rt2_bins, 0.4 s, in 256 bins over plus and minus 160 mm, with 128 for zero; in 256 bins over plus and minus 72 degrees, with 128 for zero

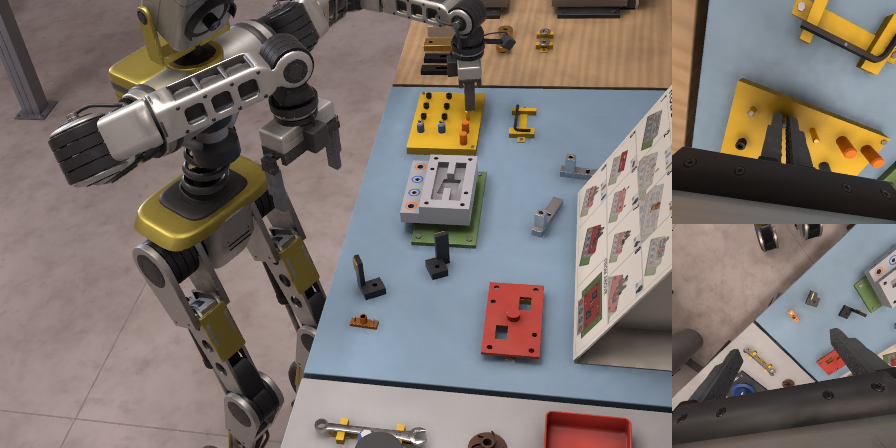R 391 -101 1189, 0 0 -100, 0 100 0, 110. L 240 531 915, 0 0 -100, 61 -80 0, 7. Base. Camera 1203 -818 2017, -56 52 -65, 75 65 -12

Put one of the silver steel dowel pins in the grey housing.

0 128 128 128 128 128 128 0 129 125 153 128 128 127 255 128 128 128
